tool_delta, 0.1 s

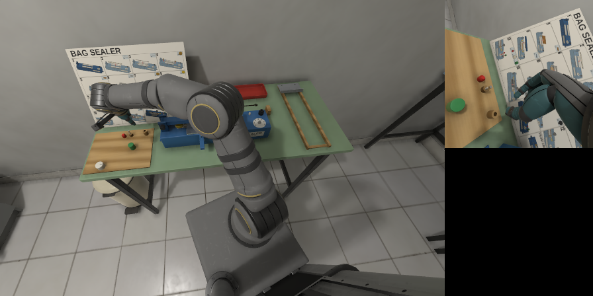R -342 490 443, 15 98 10, -60 1 80, 12, tips 12 22 105, 13 57 106, 5 36 62. Base. Head -25 57. Camera 1374, 0 84 54, 100 0 0

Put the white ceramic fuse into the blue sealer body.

R535520528499498500500t500500500i500500500m500501500 B500500500
